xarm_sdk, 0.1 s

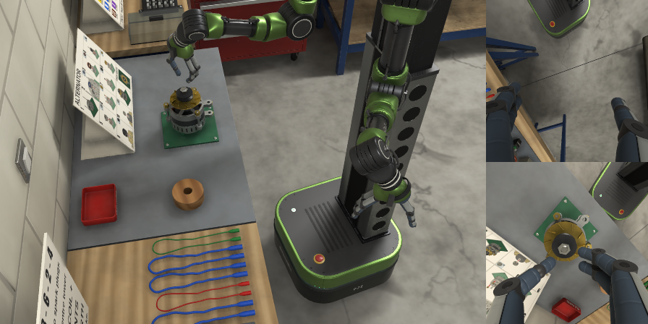R 530 -274 254, 0 0 -100, -62 79 0, 32, tips 0 -25 145, 12 24 147, -12 24 147. L 199 481 257, 0 0 -100, -81 59 0, 126, tips 0 75 145, 12 -74 147, -12 -74 147. Base. Camera 798 1129 1439, -20 -62 -76, -94 34 -3
right.set_servo_cartesian([530.1, -274.0, 253.6, 180.0, 0.0, -141.9])
right.set_gripper_position(217)
right.move_thumb(0.0, -25.2, 145.1)
right.move_index(11.5, 24.1, 146.6)
right.move_middle(-11.5, 24.1, 146.6)
left.set_servo_cartesian([198.6, 480.8, 256.6, -179.9, 0.0, -126.1])
left.set_gripper_position(850)
left.move_thumb(0.0, 75.2, 145.4)
left.move_index(11.5, -74.1, 146.5)
left.move_middle(-11.5, -74.1, 146.5)
base.move(0.0, 0.0, 0.0)

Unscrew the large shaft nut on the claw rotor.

right.set_servo_cartesian([531.7, -274.5, 249.0, 179.4, -0.1, -151.9])
right.set_gripper_position(221)
right.move_thumb(0.0, -25.4, 145.2)
right.move_index(11.5, 24.5, 146.7)
right.move_middle(-11.5, 24.5, 146.7)
left.set_servo_cartesian([198.7, 480.9, 256.6, -179.9, 0.0, -126.1])
